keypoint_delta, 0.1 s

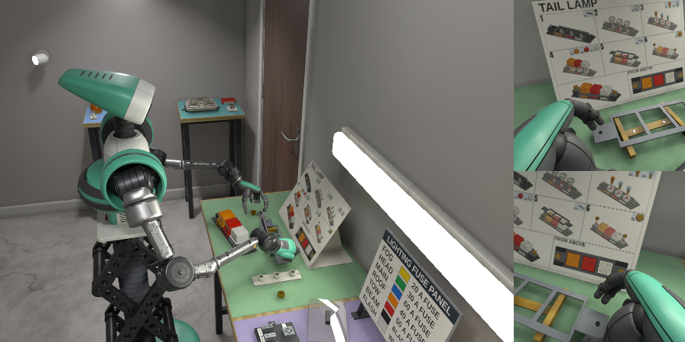R 114 1074 1374, -9 87 49, 98 0 19, 53, tips 15 13 124, 24 81 125, 7 81 126, -10 40 66, -21 39 60. L 12 1043 1629, 14 85 -51, -96 0 -27, 65, tips 15 -6 125, 24 -86 126, 7 -87 125, -10 -41 65, -22 -40 58. Base. Camera 1124, 1 46 89, 100 -2 0

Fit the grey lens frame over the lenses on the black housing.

R500500500500500500500500500t500500500i500500500r500501500l500500500 L545517498487504509499502499t500500500i500500500m500500500r500501500l501500501 B500500500
